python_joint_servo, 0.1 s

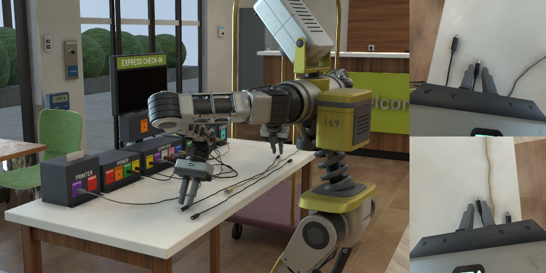R joints 100 71 -123 118 56 -85 129, 382 -419 34, 13 -49 -86, -97 -25 0, 19. L joints 94 56 -122 132 -110 97 -4, 289 309 27, -6 50 -86, 99 13 0, 19. Torso joints 388. Base. Camera -657 1470 523, 59 -78 -20, -80 -60 0
right.servo_j([1.737, 1.242, -2.152, 2.051, 0.975, -1.484, 2.250])
right.gripper.move(0.019)
left.servo_j([1.647, 0.977, -2.135, 2.295, -1.925, 1.698, -0.066])
left.gripper.move(0.019)
torso.move(0.388)
base.move(0.000, 0.000, 0.000)

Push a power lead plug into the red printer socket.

right.servo_j([1.701, 1.239, -2.164, 2.050, 0.934, -1.444, 2.251])
left.servo_j([1.620, 0.969, -2.145, 2.278, -1.950, 1.675, -0.073])
